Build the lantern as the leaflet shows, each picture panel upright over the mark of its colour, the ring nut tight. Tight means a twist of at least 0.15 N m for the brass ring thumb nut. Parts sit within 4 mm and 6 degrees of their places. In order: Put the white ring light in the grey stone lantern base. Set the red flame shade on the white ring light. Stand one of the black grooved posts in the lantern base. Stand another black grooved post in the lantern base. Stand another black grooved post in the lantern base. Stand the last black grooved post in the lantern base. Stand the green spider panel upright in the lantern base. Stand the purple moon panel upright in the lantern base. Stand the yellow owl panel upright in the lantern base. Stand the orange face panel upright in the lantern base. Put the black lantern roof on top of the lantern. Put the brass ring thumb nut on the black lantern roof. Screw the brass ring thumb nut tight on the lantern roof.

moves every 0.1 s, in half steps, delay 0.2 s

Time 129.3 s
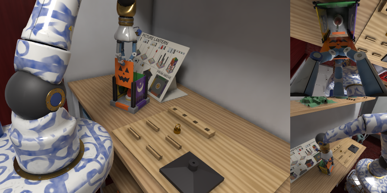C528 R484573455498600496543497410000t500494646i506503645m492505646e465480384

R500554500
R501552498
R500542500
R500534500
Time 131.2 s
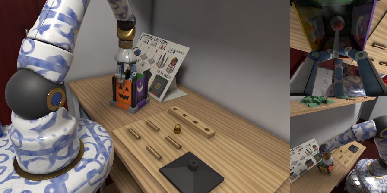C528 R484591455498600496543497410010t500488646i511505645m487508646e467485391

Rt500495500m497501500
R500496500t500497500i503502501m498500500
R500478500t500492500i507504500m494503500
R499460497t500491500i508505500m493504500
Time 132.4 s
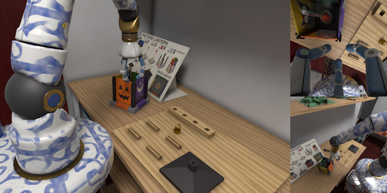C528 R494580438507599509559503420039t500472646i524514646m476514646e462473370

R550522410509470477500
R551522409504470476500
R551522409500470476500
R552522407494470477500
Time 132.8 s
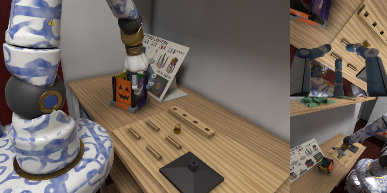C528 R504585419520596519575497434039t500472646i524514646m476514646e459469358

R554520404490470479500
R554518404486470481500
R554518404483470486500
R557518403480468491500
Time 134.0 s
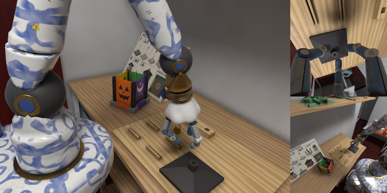C528 R539596360524597510597476499039t500472646i524514646m476514646e475472345

R511514481498498499500
hold
R500500500
hold
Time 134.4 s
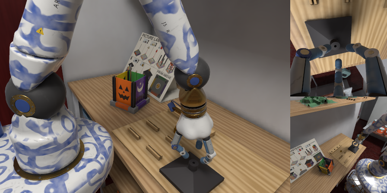C528 R542600354523597509597477502039t500472646i524514646m476514646e480473342

R499502502
R499516502
R500530500500502500500
R500540500
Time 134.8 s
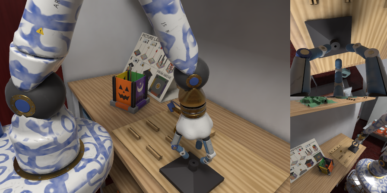C528 R542602355523597509597477502039t500472646i524514646m476514646e481474342

R500538500t500502500i498499500m502499500
R500530500t500504500i496498500m504498500
R500522500
R498512499t500504500i496498500m504498500
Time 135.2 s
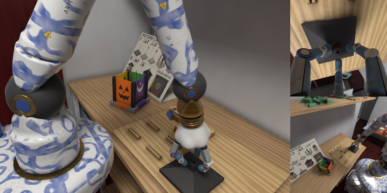C528 R542609355523597509597477501036t500474646i523513646m478513646e488477342

Rt500504500i496498500m504498500
Rt500503501i496498500m504498500
Rt500503501i496498500m504498500
Rt500504501i501500500m499500500
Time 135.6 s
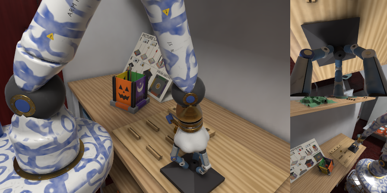C528 R542610354523597509597477501026t500479646i519511647m481511647e489478342

Rt500505500i501500500
Rt500506500
Rt500505500
Rt500505500
Rt500503498i493496497m506496497
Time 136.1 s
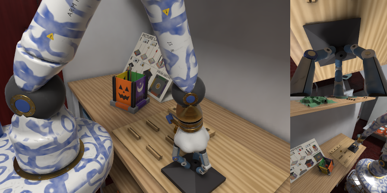C528 R542610354523597509597477501025t500485647i520512647m480512647e489478342

Rt500509495i483490492m516491492
Rt500515490i475486485m524486486
Rt500517490i475486485m525487486
R501496503t500513493i479490488m521491489
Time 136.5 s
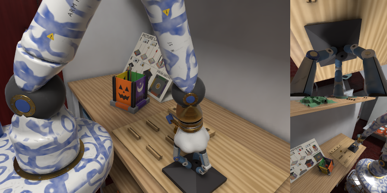C528 R542610354523597509597477501020t500488645i519510646m481509646e489478342

R499484512t500509496i483494492m519493492
R495470525m519493491
R485454553t500509495e455478530
R478444577t500510495i482493491m521493490e441476539
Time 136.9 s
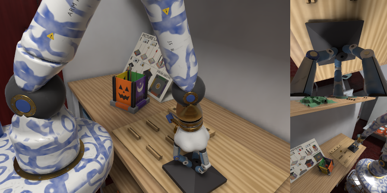C528 R542607357523597509597477501019t500489645i518509646m481509646e486476344

R473440591499498502500t500512493i480491489m523491488e437476539
R471440594499494502500t500513492i477490487m526490486
R468440595500492500500t500514492m527490485
R465442593500490500500i476490486
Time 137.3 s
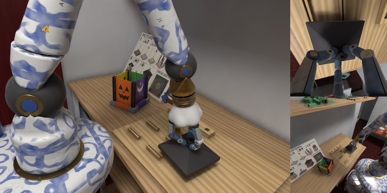C528 R537597372523597509597477502018t500489645i517509646m481509646e473472351

R462442593502488501500
R462442593502488501500
R459444591502488501500
R458444592499488502500
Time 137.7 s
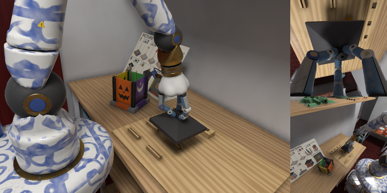C528 R529583394522597511597477510018t500490644i517510646m481509646e464469353

R456448591499488502500
R455448593502488501500
R452450594502488501500i476491486m528491484
R451452592502488501500
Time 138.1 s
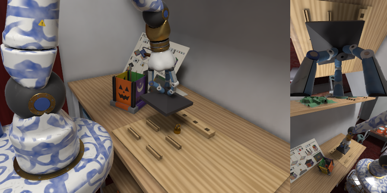C528 R521573411521597511596477518018t500490644i517510646m481509646e460469354

R450456594502488501500
R448460593503488499500
R445464593503486499500t500512494i475490486m527491485
R444468595500486500500
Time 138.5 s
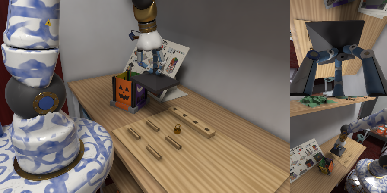C528 R510563431519597514594478525018t500490644i517510646m481510646e460469359

R443476597500488500500
R441484596502490501500
R446496585503492499500
R454506573503494499500
